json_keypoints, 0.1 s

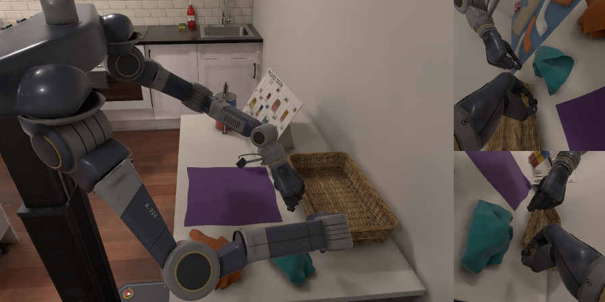R 610 -139 923, 31 7 -95, 0 100 7, 7, tips 15 30 124, 16 58 126, 7 45 62, -10 42 56, -22 42 51. L 566 13 921, 31 2 -95, -22 97 -5, 6, tips 15 -30 124, 16 -58 125, 7 -45 63, -10 -43 56, -22 -42 51. Base. Camera 308 -686 1604, 7 83 -55, 100 -8 0
{"right": {"points": [573.0, -147.2, 1036.3, 610.3, -152.3, 921.6, 610.2, -125.6, 923.5], "thumb": [15.3, 30.0, 124.4], "index": [15.8, 58.1, 125.5], "middle": [6.7, 45.3, 62.4], "ring": [-10.0, 42.4, 56.0], "little": [-21.9, 42.1, 51.0]}, "left": {"points": [528.4, 10.6, 1034.8, 562.8, 25.7, 920.1, 568.6, 0.0, 921.5], "thumb": [15.0, -30.3, 124.4], "index": [15.8, -58.5, 125.1], "middle": [6.6, -44.7, 62.7], "ring": [-10.1, -43.2, 55.6], "little": [-22.1, -42.3, 50.6]}, "base": [0.0, 0.0, 0.000]}

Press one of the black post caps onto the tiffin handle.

{"right": {"points": [562.9, -141.0, 1058.5, 599.9, -145.6, 944.0, 601.4, -125.7, 945.4], "thumb": [16.5, 39.3, 122.2], "index": [16.7, 48.8, 122.5], "middle": [6.6, 45.2, 62.2], "ring": [-10.4, 41.9, 56.5], "little": [-21.5, 42.2, 51.1]}, "left": {"points": [520.9, 14.9, 1053.1, 555.3, 28.4, 938.5, 560.5, 9.1, 939.6], "thumb": [15.6, -39.3, 122.3], "index": [17.0, -49.6, 122.4], "middle": [6.6, -44.7, 63.1], "ring": [-10.2, -43.4, 55.4], "little": [-21.7, -42.3, 50.7]}}
